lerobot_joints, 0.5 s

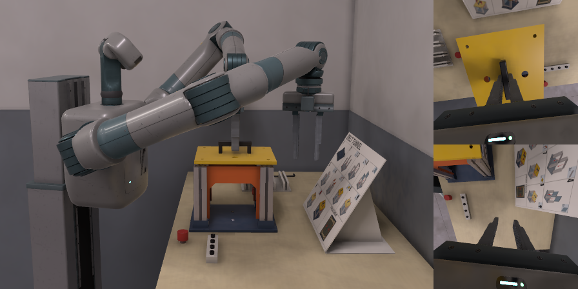R joints 113 21 -89 78 -70 103 -31, 645 -98 278, 0 0 -100, 100 1 0, 42. L joints 145 35 -118 128 130 -72 87, 405 152 240, 0 -1 -100, 21 -98 1, 16. Torso joints 554. Base. Camera 720 -1487 580, -22 96 -20, 97 22 0
{"right_j1.pos": 113.3, "right_j2.pos": 21.0, "right_j3.pos": -89.2, "right_j4.pos": 78.0, "right_j5.pos": -70.3, "right_j6.pos": 103.2, "right_j7.pos": -31.1, "right_grip.pos": 33, "left_j1.pos": 145.3, "left_j2.pos": 35.4, "left_j3.pos": -118.4, "left_j4.pos": 128.1, "left_j5.pos": 130.5, "left_j6.pos": -72.2, "left_j7.pos": 86.9, "left_grip.pos": 12, "t1.pos": 553.9, "forward.pos": 0.0, "left.pos": 0.0, "turn_left.pos": 0.0}

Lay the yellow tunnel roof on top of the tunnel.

{"right_j1.pos": 113.3, "right_j2.pos": 21.1, "right_j3.pos": -89.2, "right_j4.pos": 78.0, "right_j5.pos": -70.3, "right_j6.pos": 103.2, "right_j7.pos": -31.1, "right_grip.pos": 33, "left_j1.pos": 145.3, "left_j2.pos": 34.0, "left_j3.pos": -118.5, "left_j4.pos": 129.1, "left_j5.pos": 130.2, "left_j6.pos": -69.9, "left_j7.pos": 88.4, "left_grip.pos": 0, "t1.pos": 553.6, "forward.pos": 0.0, "left.pos": 0.0, "turn_left.pos": 0.0}
